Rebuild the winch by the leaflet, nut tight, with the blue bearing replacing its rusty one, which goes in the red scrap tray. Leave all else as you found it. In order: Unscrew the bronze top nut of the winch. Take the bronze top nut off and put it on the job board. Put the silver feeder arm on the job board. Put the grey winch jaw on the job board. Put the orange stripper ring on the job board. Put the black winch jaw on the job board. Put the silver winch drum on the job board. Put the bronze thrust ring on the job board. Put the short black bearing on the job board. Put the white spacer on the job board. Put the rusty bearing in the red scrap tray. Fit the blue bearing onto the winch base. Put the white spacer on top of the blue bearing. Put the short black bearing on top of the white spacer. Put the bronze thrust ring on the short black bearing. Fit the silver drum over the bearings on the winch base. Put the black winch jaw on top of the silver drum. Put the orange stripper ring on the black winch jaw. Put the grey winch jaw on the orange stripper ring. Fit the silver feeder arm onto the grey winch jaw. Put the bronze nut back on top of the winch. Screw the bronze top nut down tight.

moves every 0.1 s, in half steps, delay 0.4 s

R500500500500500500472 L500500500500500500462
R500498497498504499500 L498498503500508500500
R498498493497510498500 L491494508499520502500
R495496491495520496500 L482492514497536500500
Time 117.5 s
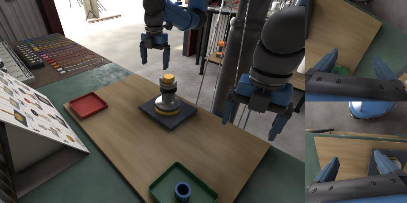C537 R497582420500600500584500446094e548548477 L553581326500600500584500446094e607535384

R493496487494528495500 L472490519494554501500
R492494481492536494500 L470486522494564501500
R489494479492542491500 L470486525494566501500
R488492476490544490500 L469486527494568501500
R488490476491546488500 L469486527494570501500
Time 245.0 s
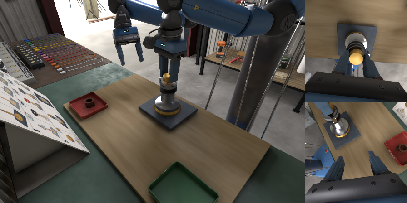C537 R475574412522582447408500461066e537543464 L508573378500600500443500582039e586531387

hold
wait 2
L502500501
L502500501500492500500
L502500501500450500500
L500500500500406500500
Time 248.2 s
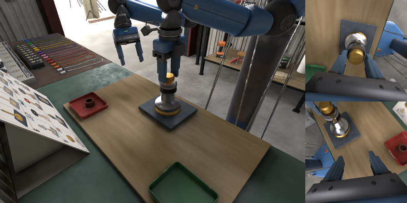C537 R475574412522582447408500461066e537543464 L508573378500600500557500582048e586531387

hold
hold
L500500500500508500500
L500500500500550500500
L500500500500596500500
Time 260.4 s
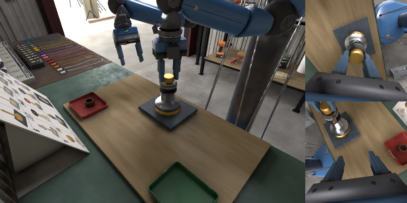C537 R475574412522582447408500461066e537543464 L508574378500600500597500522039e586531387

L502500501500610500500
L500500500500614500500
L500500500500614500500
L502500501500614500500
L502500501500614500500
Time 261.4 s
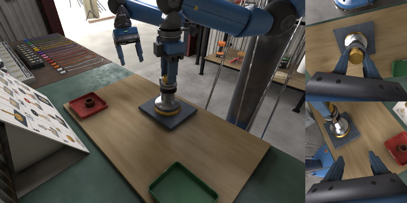C537 R475574412522582447408500461066e537543464 L508574378500600500525500403039e586531387

L502500501500614500500
L502500501500614500500
L502500501500614500500
L502500501500614500500
L502500501500614500500
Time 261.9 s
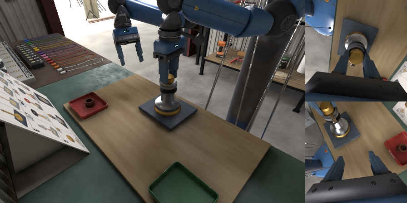C537 R475574412522582447408500461066e537543464 L508574378500600500426500433039e587531387

L502500501500614500500
L502500501500616500500
L500498500500610500500
L500498500500570500500
L500498500500528500500
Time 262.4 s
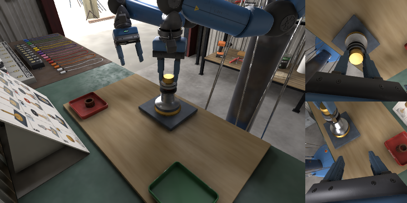C537 R475574412522582447408500461066e537543464 L508574378500600500406500533039e587531387

hold
hold
L500498500500500500517
hold
hold
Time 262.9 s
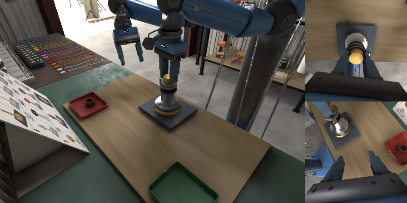C537 R475574412522582447408500461066e537543464 L509574378500600500443500582039e586531387

hold
L500500500
hold
L500496500500500500510
L502480501
L506464496501496503500
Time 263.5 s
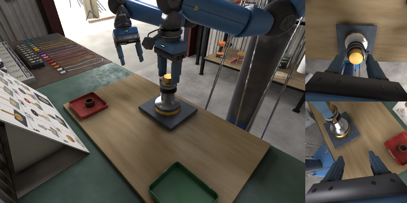C537 R475574412522582447408500461066e537543464 L508574378500600500443500582057e586531387

L521462481501490509500
L539470464499482513500
R502498501 L553482453499476517500
L557490448498474521500
L558498446498472521500
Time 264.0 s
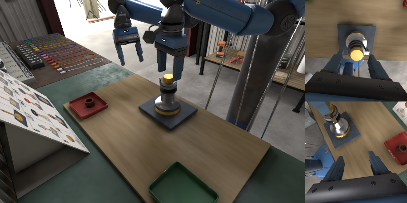C537 R475574412522582447408500461066e537543464 L509569377498600500442499581067e586531387

L556500445496472520500
L559504443493474521500
L559506443491474520500
L551508452494480515500
L539508464497488507500
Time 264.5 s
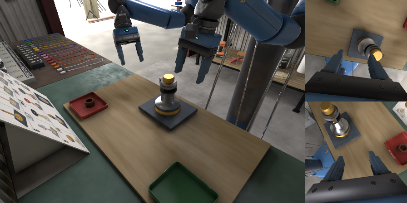C537 R475574412522582447408500461066e537543464 L524565364480598497425487565067e603540384

L521508481498494504500
hold
L500500500
hold
hold
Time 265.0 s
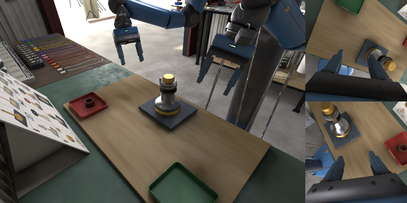C537 R476574412522582447408500461066e537543464 L537567351468594487417479552067e621546386

hold
hold
hold
hold
hold
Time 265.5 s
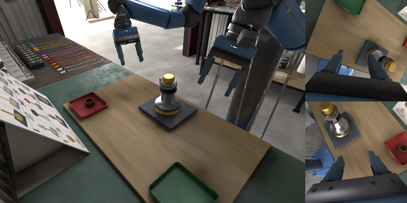C537 R475574412522582447408500461066e537543464 L537567351468594487417479552067e622546387

hold
hold
hold
hold
hold
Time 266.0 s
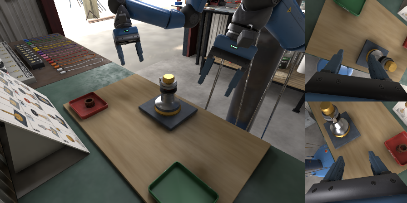C537 R475574412522582447408500461066e537543464 L537567351468594487417479552067e622546387

hold
hold
hold
hold
hold
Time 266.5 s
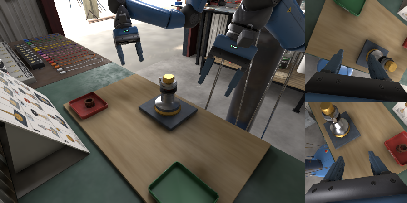C537 R475574412522582447408500461066e537543464 L537567351468594487417479552067e622546387

done
